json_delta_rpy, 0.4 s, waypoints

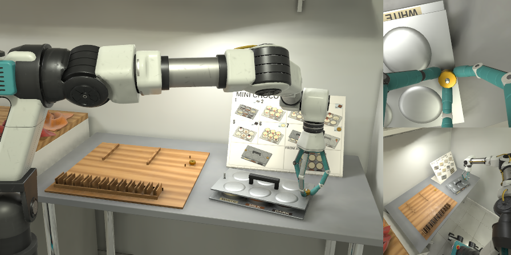R 310 -805 805, 0 0 -100, -92 -40 0, 20, tips 0 -16 200, 15 8 199, -14 8 199. Base. Camera -870 -398 1421, 95 -4 -32, -3 -100 1

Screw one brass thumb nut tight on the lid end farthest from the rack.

{"arm": {"position": {"x": -0.8, "y": -0.1, "z": 0.7}, "rotation": {"roll": 0.0, "pitch": 0.0, "yaw": -28.8}, "thumb": {"thumb_x": 0.0, "thumb_y": -1.4, "thumb_z": 0.0}, "index": {"index_x": 1.0, "index_y": 0.5, "index_z": 0.0}, "middle": {"middle_x": -1.2, "middle_y": 0.6, "middle_z": 0.0}}, "base": {"forward": 0.4, "left": 0.0, "turn_left": 0.0}}
